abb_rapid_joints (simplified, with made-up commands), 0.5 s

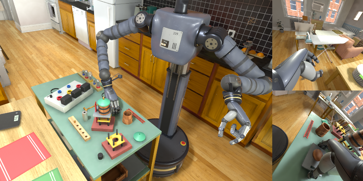R joints 32 61 -75 105 72 -28 -32, 378 -206 758, 0 0 -100, 39 92 0, 96, tips 15 -11 123, 21 105 124, 4 105 125, -12 104 121, -28 102 103. L joints -12 59 14 128 17 -78 119, 498 461 1056, 72 -15 -68, -21 -98 0, 15, tips 15 -26 124, 15 -68 125, 6 -44 74, -10 -40 66, -22 -40 60. Torso joints 753. Base. Camera 1061 444 1547, -67 -47 -57, -60 80 6
T_ROB_R: MoveAbsJ [31.5,61.2,-75.4,105.5,72.5,-28.2,-32.0], v10, fine, tool0;
T_ROB_R: g_MoveTo 96.0;
T_ROB_R: Set_thumb [15.4,-10.7,122.9];
T_ROB_R: Set_index [21.0,104.7,124.2];
T_ROB_R: Set_middle [4.3,105.3,124.6];
T_ROB_R: Set_ring [-12.0,103.7,121.5];
T_ROB_R: Set_little [-28.3,102.0,103.3];
T_ROB_L: MoveAbsJ [-11.8,58.8,14.1,128.4,16.8,-77.6,118.6], v10, fine, tool0;
T_ROB_L: g_MoveTo 14.9;
T_ROB_L: Set_thumb [15.1,-26.0,123.9];
T_ROB_L: Set_index [15.5,-68.1,125.1];
T_ROB_L: Set_middle [6.1,-43.6,74.4];
T_ROB_L: Set_ring [-10.1,-40.1,66.0];
T_ROB_L: Set_little [-21.6,-39.6,59.7];
Set_torso [753.4];
Set_base [0.0,0.0,0.0];

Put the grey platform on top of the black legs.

T_ROB_R: g_MoveTo 78.6;
T_ROB_R: Set_thumb [15.4,-6.6,124.3];
T_ROB_R: Set_index [21.0,95.2,125.4];
T_ROB_R: Set_middle [4.3,97.5,125.3];
T_ROB_R: Set_ring [-13.0,98.5,121.3];
T_ROB_R: Set_little [-27.4,97.0,106.4];
T_ROB_L: g_MoveTo 14.8;
T_ROB_L: Set_thumb [15.2,-25.8,123.9];
T_ROB_L: Set_index [15.3,-68.1,125.1];
T_ROB_L: Set_middle [6.1,-43.4,75.1];
T_ROB_L: Set_ring [-9.5,-40.1,65.8];
T_ROB_L: Set_little [-21.4,-39.5,59.7];
